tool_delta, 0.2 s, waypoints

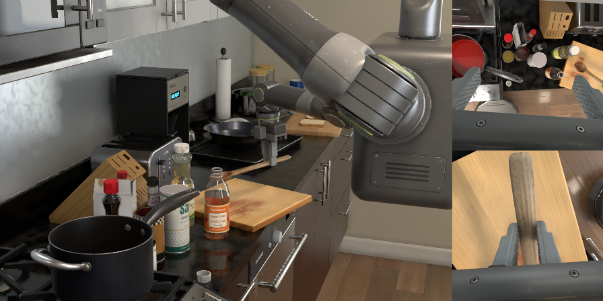R 136 573 1987, 6 100 1, 60 -3 -80, 20. L -141 37 1506, -30 92 27, 41 -14 90, 110. Camera 706, 0 26 96, 100 -1 0

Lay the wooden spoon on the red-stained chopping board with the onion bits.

R509503538502496517480 L500500500
